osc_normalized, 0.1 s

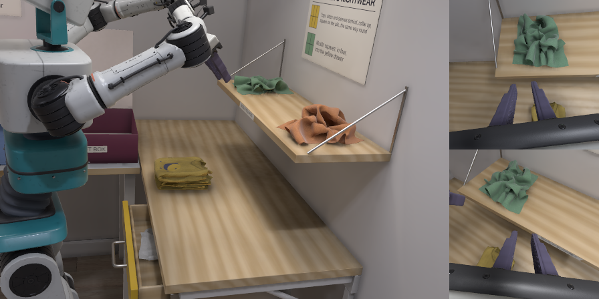R 585 36 1215, 65 11 -75, 17 -99 0, 30. L 627 222 1223, 57 -6 -82, -10 -99 0, 31. Base. Camera -83 -1183 1504, 46 81 -36, 88 -46 9

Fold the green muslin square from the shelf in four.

[0.081, 0.061, 0.000, 0.000, 0.001, -0.012, 0.53, 0.089, 0.008, -0.004, 0.000, 0.000, -0.009, 0.55, 0.000, 0.000, 0.000]
